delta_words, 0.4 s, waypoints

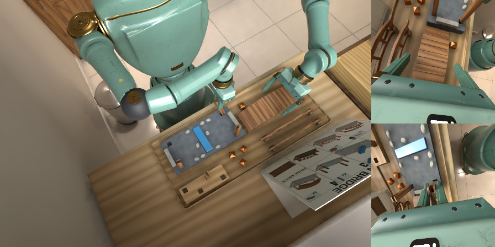R 38 809 355, -7 97 -23, -46 18 87, 15. L 253 837 372, -51 81 -30, -50 0 87, 110. Base. Camera 923, -10 94 33, 99 11 0

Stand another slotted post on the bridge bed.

R left 3 down 8 tipleft 1 close 15 L right 0 B500500500
